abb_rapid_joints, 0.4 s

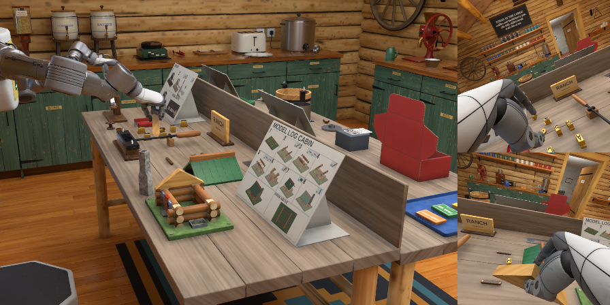R joints 58 78 -76 130 29 -53 112, 613 -239 238, 15 38 -91, 96 -26 5, 10, tips 15 32 134, 16 68 135, 7 48 68, -11 46 60. L joints 8 50 -2 134 36 -70 45, 582 350 273, 33 -24 -91, -94 -5 -33, 20, tips 14 -25 134, 17 -76 135, 7 -47 80, -11 -44 71. Torso joints 783. Base. Camera 168 -2076 729, 36 88 -32, 93 -38 0
T_ROB_R: MoveAbsJ [58.1,78.2,-76.2,130.4,29.0,-53.1,111.8], vmax, fine, tool0;
T_ROB_R: g_MoveTo 10.0;
T_ROB_R: Set_thumb [15.5,31.8,134.1];
T_ROB_R: Set_index [16.5,67.6,135.1];
T_ROB_R: Set_middle [7.0,48.4,67.8];
T_ROB_R: Set_ring [-10.8,46.2,60.3];
T_ROB_L: MoveAbsJ [8.4,50.2,-1.6,134.3,35.8,-70.1,44.9], vmax, fine, tool0;
T_ROB_L: g_MoveTo 20.3;
T_ROB_L: Set_thumb [14.4,-24.9,133.7];
T_ROB_L: Set_index [16.7,-75.9,135.1];
T_ROB_L: Set_middle [7.1,-46.9,79.7];
T_ROB_L: Set_ring [-10.6,-43.9,71.4];
Set_torso [782.7];
Set_base [0.0,0.0,0.0];

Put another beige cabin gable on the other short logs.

T_ROB_R: MoveAbsJ [54.8,87.5,-74.1,130.1,30.6,-56.0,119.8], vmax, fine, tool0;
T_ROB_R: g_MoveTo 0.0;
T_ROB_R: Set_thumb [17.2,52.5,127.4];
T_ROB_R: Set_index [19.6,47.2,127.6];
T_ROB_R: Set_middle [6.9,48.3,67.6];
T_ROB_R: Set_ring [-10.8,46.3,60.3];
T_ROB_L: MoveAbsJ [8.7,50.4,-1.5,134.3,36.1,-70.4,45.0], vmax, fine, tool0;
T_ROB_L: g_MoveTo 20.0;
T_ROB_L: Set_thumb [14.2,-24.7,133.8];
T_ROB_L: Set_index [16.6,-75.4,134.8];
T_ROB_L: Set_middle [7.0,-47.1,79.3];
T_ROB_L: Set_ring [-10.6,-43.9,71.5];
Set_torso [779.7];
Set_base [0.0,0.1,0.0];
